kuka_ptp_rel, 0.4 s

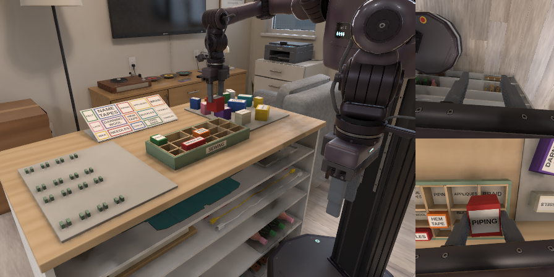R joints 45 89 -55 115 -81 -5 -2, 354 -411 154, 0 0 -100, -88 -47 0, 48. L joints 105 69 -115 120 -78 -1 74, 388 298 168, 0 0 -100, 91 41 0, 51. Torso joints 771. Base. Camera 737 601 467, -30 -86 -41, -94 33 0

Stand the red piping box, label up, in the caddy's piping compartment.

R: PTP_REL {A1 21.90, A2 -6.68, A3 -19.99, A4 -5.26, A5 -2.46, A6 -0.36, A7 2.49}
R: GRIP(44.9)
L: PTP_REL {A1 -0.09, A2 0.11, A3 0.23, A4 0.08, A5 -0.14, A6 0.00, A7 0.00}
